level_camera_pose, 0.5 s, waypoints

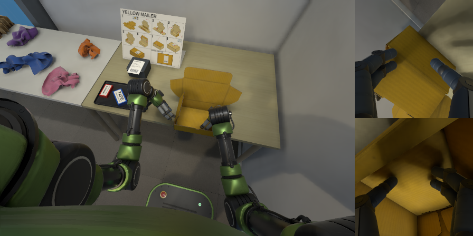R 166 785 409, -21 97 12, -61 -4 -79, 55, tips 0 -36 146, 12 36 146, -12 35 147. L -36 723 434, 60 75 -28, -17 46 87, 56, tips 0 37 146, 12 -36 147, -12 -36 146. Base. Camera 806, 0 87 49, 100 0 0
R541696352479597512439496421055t500500500i500500500m500500500 L491681359560575472483546587056t500500500i500500500m500500500 B500500500

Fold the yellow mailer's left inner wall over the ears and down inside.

R541698352478597512439496421056t500498501i500499501 L501681362560579485456548576056m500500501
